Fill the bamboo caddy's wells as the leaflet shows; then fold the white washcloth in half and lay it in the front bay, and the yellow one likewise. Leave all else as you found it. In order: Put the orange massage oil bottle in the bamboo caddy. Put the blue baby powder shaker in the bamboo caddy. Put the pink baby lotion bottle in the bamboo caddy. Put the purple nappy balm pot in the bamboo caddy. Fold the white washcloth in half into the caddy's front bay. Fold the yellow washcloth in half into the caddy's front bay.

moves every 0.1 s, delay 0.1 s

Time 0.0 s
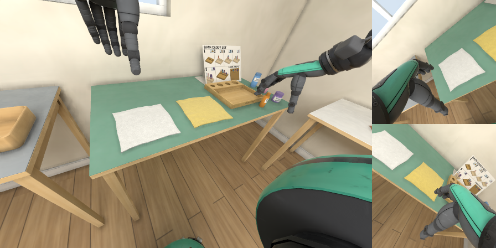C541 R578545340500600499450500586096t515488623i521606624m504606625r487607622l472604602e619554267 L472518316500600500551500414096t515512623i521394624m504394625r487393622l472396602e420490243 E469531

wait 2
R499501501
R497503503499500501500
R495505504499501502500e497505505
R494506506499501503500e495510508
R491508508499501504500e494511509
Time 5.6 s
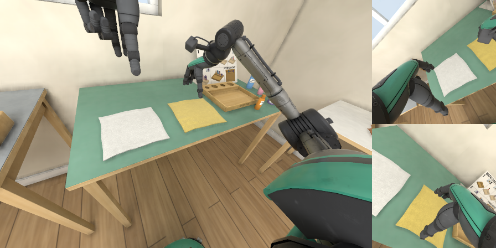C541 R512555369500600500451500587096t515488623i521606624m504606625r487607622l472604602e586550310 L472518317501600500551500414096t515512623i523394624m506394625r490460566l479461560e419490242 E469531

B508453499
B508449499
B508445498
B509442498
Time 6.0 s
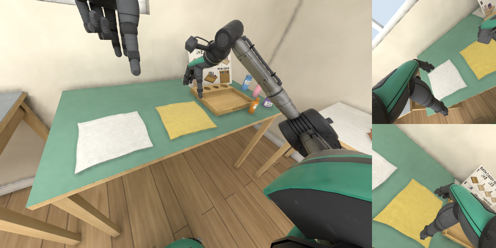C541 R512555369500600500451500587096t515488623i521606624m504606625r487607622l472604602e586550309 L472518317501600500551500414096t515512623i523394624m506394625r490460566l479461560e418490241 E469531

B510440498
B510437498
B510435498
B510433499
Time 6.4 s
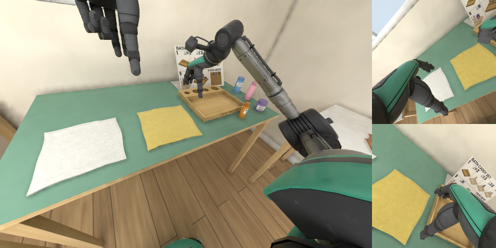C541 R512555369500600500451500587096t515488623i521606624m504606625r487607622l472604602e585550309 L472518317501600500551500414096t515512623i523394624m506394625r490460566l479461560e418490241 E469531

B511431498
B511430498
B511430498
B511430498
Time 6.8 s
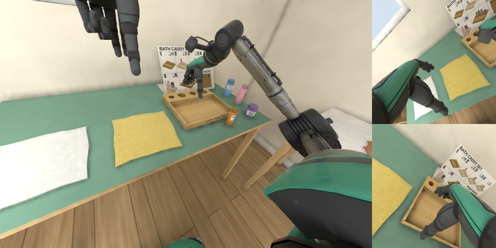C541 R512555369500600500451500587096t515488623i521606624m504606625r487607622l472604602e585550309 L472518317500600500551500414096t515512623i523394624m506394625r490460566l479461560e417490240 E469531

B511430498
B511430498
B511431498
B511433498
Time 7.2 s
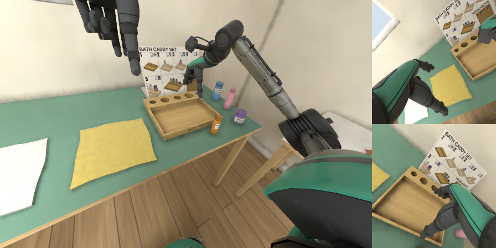C541 R512555369500600500451500587096t515488623i521606624m504606625r487607622l472604602e585550309 L472518317500600500551500414096t515512623i523394624m506394625r490460566l479461560e417490240 E469531

B510435498
B510437498
B509440499
B509443499
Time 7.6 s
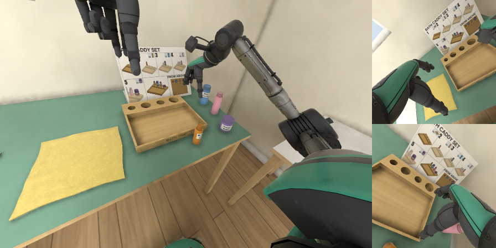C541 R512555369500600500451500587096t515488623i521606624m504606625r487607622l472604602e585550309 L472518317500600500551500414096t515512623i523394624m506394625r490460566l479461560e418490241 E469531

B509446498
B508450498
B507454499
B507458499
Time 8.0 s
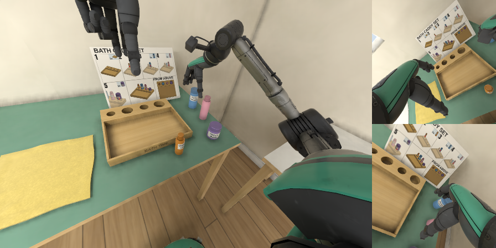C541 R512555369500600500451500587096t515488623i521606624m504606625r487607622l472604602e586550309 L472518317500600500551500414096t515512623i523394624m506394625r490460566l479461560e418490241 E469531

B506462499
B505467499
B504472499
B504477499
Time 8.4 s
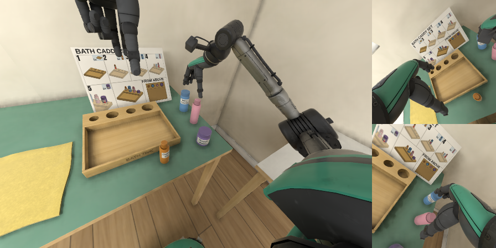C541 R512555369500600500451500587096t515488623i521606624m504606625r487607622l472604602e586550310 L472518317500600500551500414096t515512623i523394624m506394625r490460566l479461560e419490242 E469531

B503482499
B502487500
B501492500
hold
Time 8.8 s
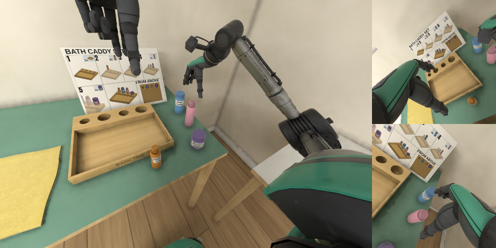C541 R512555369500600500451500587096t515488623i521606624m504606625r487607622l472604602e587550310 L472518317500600500551500414096t515512623i523394624m506394625r490460566l479461560e420490242 E469531

hold
hold
hold
hold
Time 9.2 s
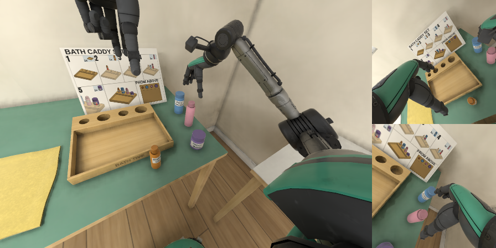C541 R512555369500600500451500587096t515488623i521606624m504606625r487607622l472604602e588550311 L472518317500600500551500414096t515512623i523394624m506394625r490460566l479461560e421490243 E469531

L502508499500502500500t500498500i501505501m500502500
L504517497500504500500t500493501i501510501m500507500
L505529496500506500500t500488501i500514501m500512500
L508538496500507500500t500486501i500512500m500512500
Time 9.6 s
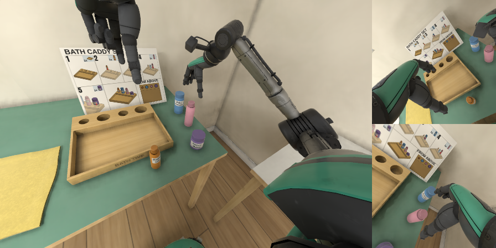C541 R512555369500600500451500587096t515488623i521606624m504606625r487607622l472604602e588550311 L473523316500600500547500412092t515508624i524403626m506398625r490460566l479461560e419492243 E469531

L509544495500508500500t500489500i500504500m500512500e489516504
L510546495500509500500t500496500i500504500m500505500e490514503
L510547494500510500500t500496500i500503500m500505500
L510546494500510500500t500495500i500503500m500501500
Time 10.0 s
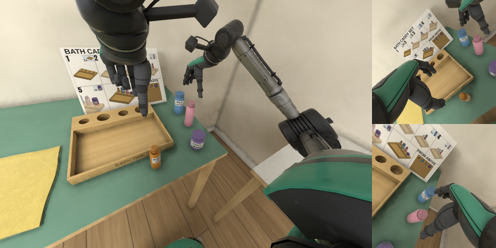C541 R512555369500600500451500587096t515488623i521606624m504606625r487607622l472604602e588550311 L477542314500600500536500407069t515496624i524411626m506411625r490460566l479461560e414498245 E469531

L510547494500510500500t500486500i500505500m500505500r500499498l500500498
L510547495500510500500t500497500i500502500m500502500r500499500l501500500
L510545495500509499500t500503500i500499500l500500501e497516506
L509540495500508499500i500498500r500500501
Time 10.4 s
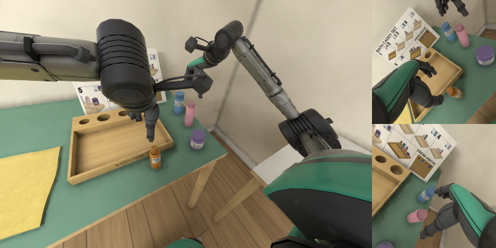C541 R512555369500600500451500587096t515488623i521606624m504606625r487607622l472604602e588550311 L481562312499600500522500402057t515487625i524416626m506414625r490459565l479461559e412507248 E469531

L507530496500506500500
L504521497500504500500
L502510499
hold
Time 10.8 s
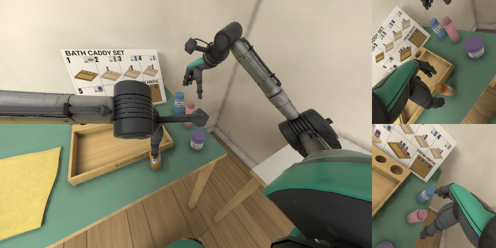C541 R511556369500600500451500587096t515488623i521606624m504606625r487607622l472604602e588550311 L484575311500600500514500401063t515492624i524414626m506414625r490459566l478461560e411513250 E469531

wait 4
L500499500
hold
hold
hold
L496508501t500495500i500504500m500505500
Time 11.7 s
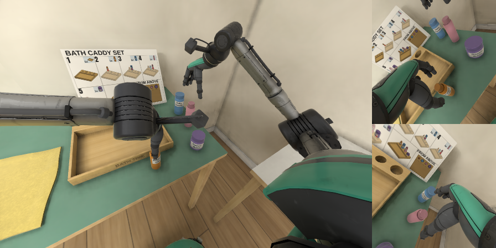C541 R511556369500600500451500587096t515488623i521606624m504606625r487607622l472604602e588550311 L484575311500600500514500401063t515492624i524414626m506414625r490459566l478461560e411513250 E469531

L493518502500501500500
L495524501t500495500i500505500m501505500
L498526500t500496500i500505500m501505500
L500525500t500496500i500505500m500505500e501509504
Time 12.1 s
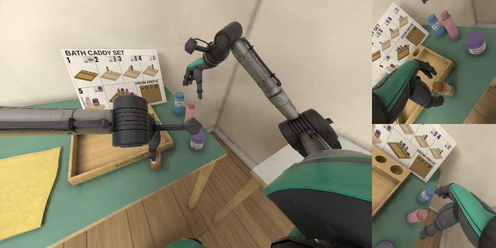C541 R512556369500600500451500587096t515488623i521606624m504606625r487607622l472604602e588550311 L482581312500600500513500401055t515488624i524418626m506419625r490459566l478461560e410516251 E469531

L500521500t500496500i500505500m500505500
L500511500t500496500i500505500m500505500
Lt500496500i500505500m500505500
L500500499t500496500i500506500m500505500
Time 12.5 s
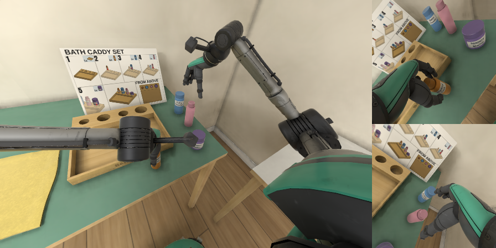C541 R512555369500600500451500587096t515488623i521606624m504606625r487607622l472604602e588550311 L482589311500600500513500401044t515483624i524424626m506425625r490459566l478461560e410519252 E469531

Lt500496500i500506500m500505500
Lt500496500i500506500m500505500
Lt500495500i500506500m500505500
Lt500495500i500506500m500505500
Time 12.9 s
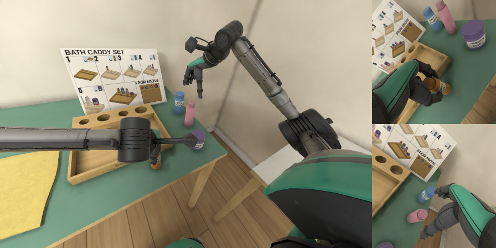C541 R512555369500600500451500587096t515488623i521606624m504606625r487607622l472604602e588550311 L482589311500600500513500401032t515479625i524431626m506431625r490459566l478461560e410519252 E469531

Lt499500500i500501500m500505500
Lt500495499i500503499m500502499
Lt501486497i499507498m500505498r500500498l501500498
Lt502477494i498510497m499508496r500500497
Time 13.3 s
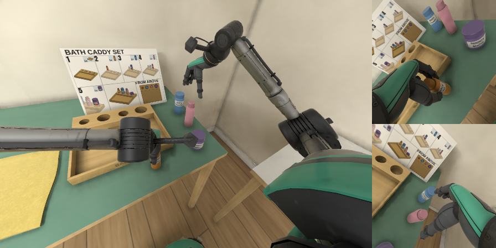C541 R512555369500600500451500587096t515488623i521606624m504606625r487607622l472604602e588550311 L482589311500600500513500401029t515479625i524434626m506435626r490459566l478461560e410519252 E469531

Lt502476494i498511497m499509496l501500497
Li498513497m499511496r500500497l501500497
Lt502477494i499513496r500500497
L500498500r500500497l501500498
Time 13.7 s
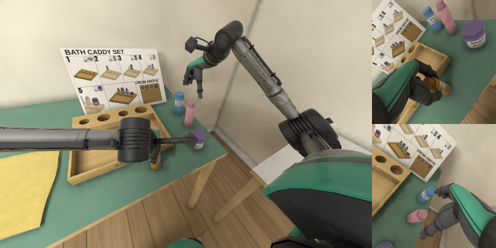C541 R512555369500600500451500587096t515488623i521606624m504606625r487607622l472604602e588550311 L482589311500600500513500401026t515476624i524434626m506435625r490459563l479461557e410519252 E469531

L500493500m500510496r500500497l500500498
L499486500
L496477502r500499497l500500498
L491469504500499500500
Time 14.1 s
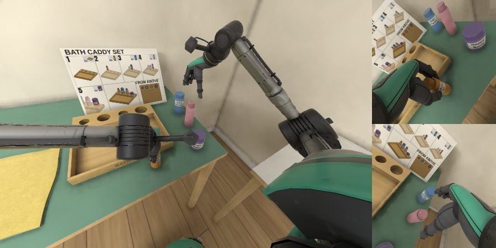C541 R512555369500600500451500587096t515488623i521606624m504606625r487607622l472604602e588550311 L482587311500600500513500401026t515476625i525435626m506435625r490460560l479461554e410518251 E469531

L480467510500497500500e490486487
L468470516500495500500r500499498l500499499e488486484
L459481521500494500500
L454492523500493500500
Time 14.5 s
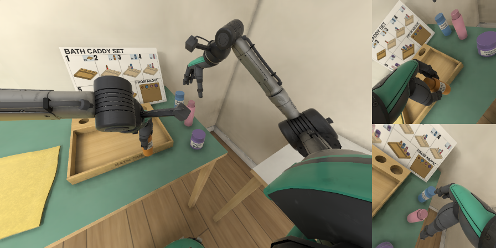C541 R512555369500600500451500587096t515488623i521606624m504606625r487607622l472604602e588550311 L474574315500600500517500401026t515476625i525435626m506435625r490459557l479460553e406513246 E469531

L452501523500493500500t503477493r499499499l500499499
L452502524500493500500e489505490
L452503525500493500500e492506493
L452503525501494501500e493506494
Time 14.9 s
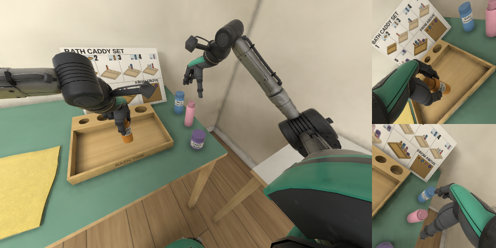C541 R512555369500600500451500587096t515488623i521606624m504606625r487607622l472604602e588550311 L454572325500600500527499404026t515476624i525435626m506435625r490458556l478459551e401515241 E469531

L452502524501494501500e495506496
L452503523500493500500e497507499
L452503524501493500500e499506501
L452504524501493500500
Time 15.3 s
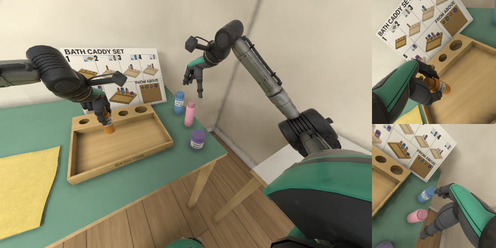C541 R512555369500600500451500587096t515488623i521606624m504606625r487607622l472604602e588550311 L433574336500600499536499407026t515476624i525435626m506435625r490458556l478459551e398518240 E469531

L453502524501493500500
L454502524501493501500
L459503521500494501500
L466502518500495500500
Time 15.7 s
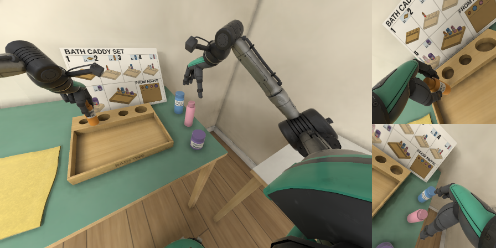C541 R512555369500600500451500587096t515488623i521606624m504606625r487607622l472604602e588550311 L412576346500600500545500411026t515476624i525435626m506435625r490458556l478459551e400522242 E469531

L476501514501496500500
L484500509
L492500504501499501500
hold
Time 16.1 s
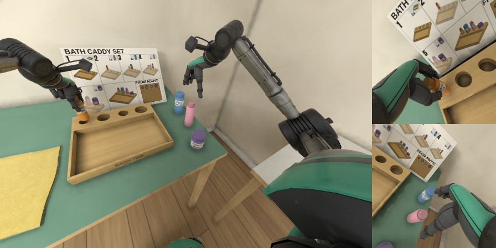C541 R512555369500600500451500587096t515488623i521606624m504606625r487607622l472604602e588550311 L401577352501600499550499413026t515476624i525435626m506435625r490458556l478459551e402525246 E469531

hold
hold
L499501499502500501500
L497503498504500502500e495496495
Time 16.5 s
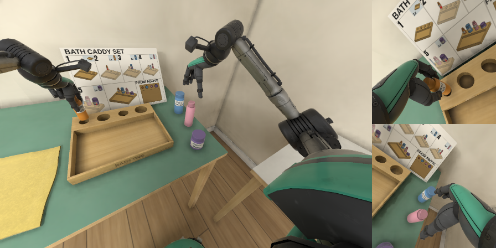C541 R512555369500600500451500587096t515488623i521606624m504606625r487607622l472604602e588550311 L400577352500600500551500414026t515476624i525435626m506435625r490458556l478459551e403525246 E469531

L496504498505500502500
L497504498505500501500
L498510498
L499514499
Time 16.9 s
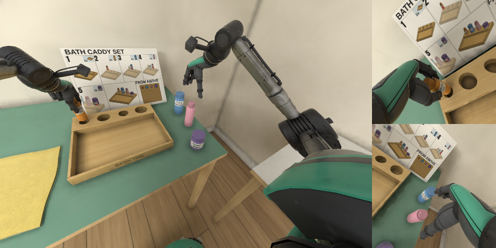C541 R512555369500600500451500587096t515488623i521606624m504606625r487607622l472604602e588550311 L398579352497600506551507414026t515476624i525435626m506435625r490458556l478459551e400524243 E469531

L500515500
L500517499
L499522500
L498524501
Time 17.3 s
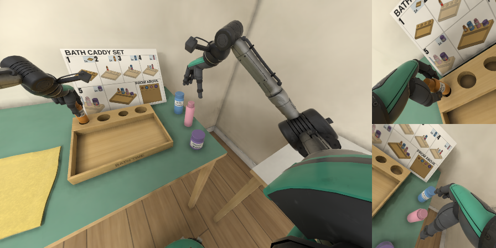C541 R511555369500600500451500587096t515488623i521606624m504606625r487607622l472604602e587550312 L398582352497600508551508414026t515478624i525436625m506437624r490458556l478459551e399527244 E469531

L498517501
hold
L499505499i497508498r500499500l500499500
hold
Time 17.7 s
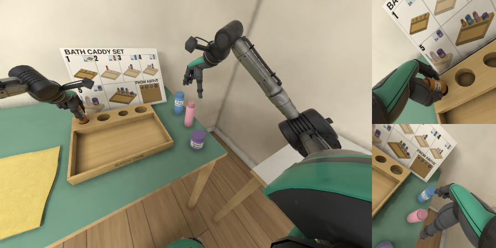C541 R512555369500600500451500587096t515488623i521606624m504606625r487607622l472604602e588550311 L398587352497600508550508414026t517477624i525438625m506436625r490458556l478459551e399529244 E469531

L499504499
L499499500
L498493500
L499492500497500499500
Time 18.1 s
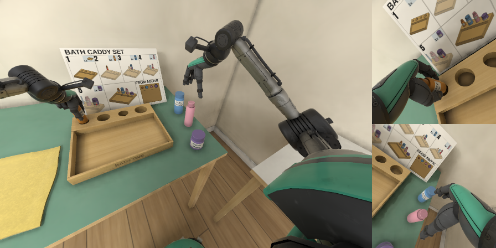C541 R512555369500600500451500587096t515488623i521606624m504606625r487607622l472604602e588550311 L398587352497600507550508414026t517477624i523436625m506435625r490457556l478458551e399528244 E469531

L499493500496500498500
L500495501495500498500
L500496501495500498500
L500497501495500498500t500477494i499511497
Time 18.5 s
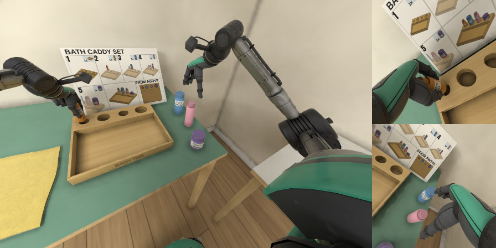C541 R512555369500600500451500587096t515488623i521606624m504606625r487607622l472604602e588550311 L398585352500600502551502414026t517476624i523436625m505435625r490457556l478458551e401528245 E469531

L500498500495500498500
L500498500496500497500
L500498501496500498500
hold
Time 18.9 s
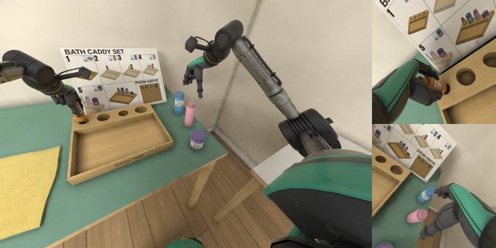C541 R512555369500600500451500587096t515488623i521606624m504606625r487607622l472604602e588550311 L398584352503600495550494414026t516476624i524436626m506434626r490457556l478458551e404528248 E469531

hold
Lt499477493m501512495
hold
L500499499
